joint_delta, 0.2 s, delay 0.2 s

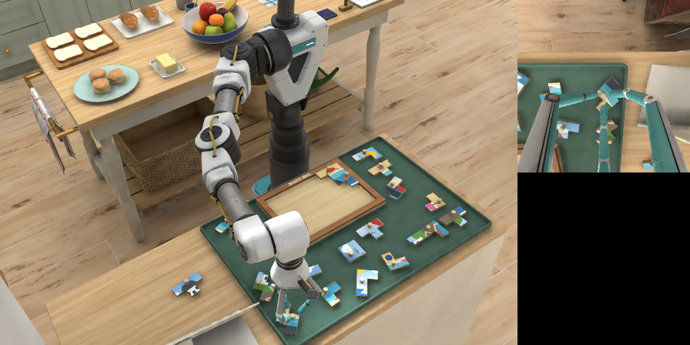R joints 97 43 -77 34 -101 97 -70, 718 -478 49, 0 0 -100, -51 -86 0, 27, tips 0 -20 199, 17 10 199, -17 10 199. Torso joints 249. Base. Camera 1322 -860 1193, -64 35 -69, 53 84 -7

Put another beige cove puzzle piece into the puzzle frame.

R498503500507499496504499t500500500i499500500m501499500 B500500500
